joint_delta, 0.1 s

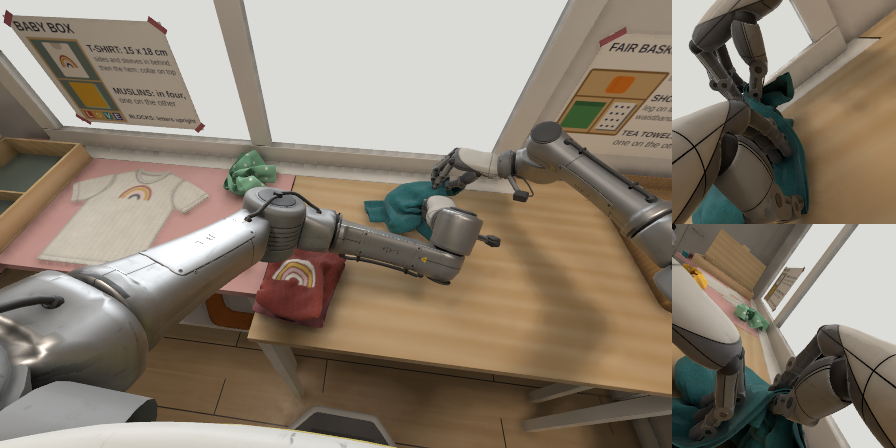R joints 50 46 -47 71 124 -50 -69, 734 -174 932, 14 45 -88, 26 84 47, 0, tips 17 40 135, 25 55 136, 10 58 137, -11 52 132. L joints 63 3 -88 75 13 -79 101, 643 -177 862, 20 1 -98, -98 -1 -20, 46, tips 13 -18 133, 25 -79 135, 6 -80 135, -11 -80 131. Torso joints 792. Base. Head 9 52. Camera 131 9 1484, 61 9 -79, 15 -99 0

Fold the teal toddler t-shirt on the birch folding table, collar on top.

R501498500497499500499499t507547474i492473486m496484491r500499499 L502500512489528512481480t502480498i499509498m500505499r500505500 B500500500
